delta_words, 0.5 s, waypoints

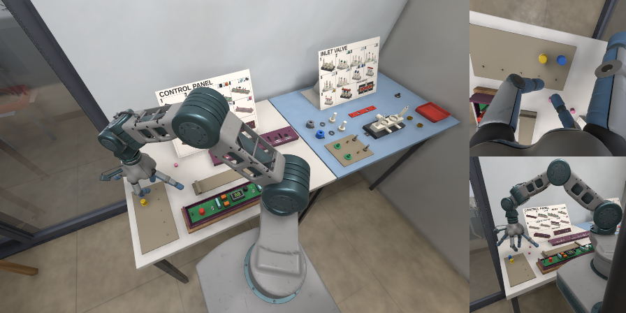R -316 669 385, 1 100 0, 16 0 99, 25, tips 0 -22 157, 124 0 138, 0 22 157, -124 0 139. Base. Head -23 52. Camera 758, 0 79 61, 100 0 0

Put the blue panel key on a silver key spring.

R left 51 down 9 near 4 cw 5 tipleft 1 open 1t500500500i500500500m500500500r500500500 B500500500 E501500
